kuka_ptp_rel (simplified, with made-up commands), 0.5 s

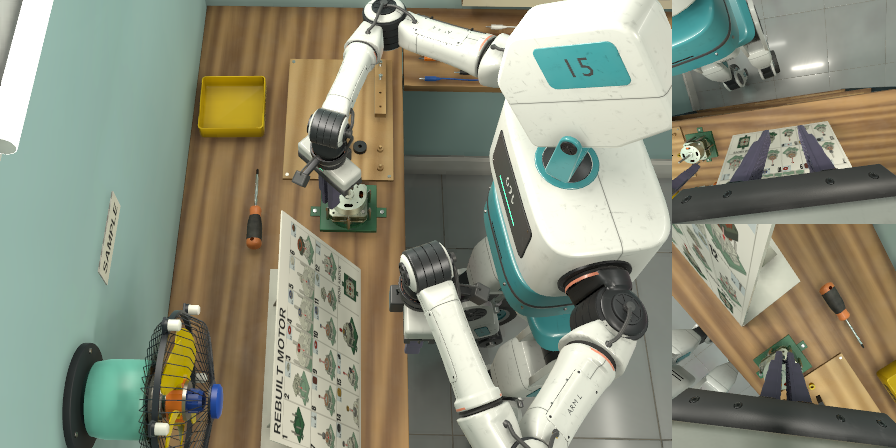R joints 75 44 -74 110 -98 99 28, 427 -186 116, 0 0 -100, 59 -81 0, 8. L joints 109 47 -79 121 -66 104 -111, 339 176 283, 0 0 -100, 16 99 0, 51. Torso joints 371. Base. Camera 526 628 1578, -6 -46 -89, -99 14 -1

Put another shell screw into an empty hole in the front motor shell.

R: PTP_REL {A1 -0.59, A2 0.05, A3 -0.33, A4 -0.10, A5 -0.64, A6 -0.61, A7 -0.17}
R: GRIP(0.0)
L: PTP_REL {A1 0.01, A2 -0.07, A3 -0.01, A4 -0.04, A5 0.00, A6 0.01, A7 0.02}
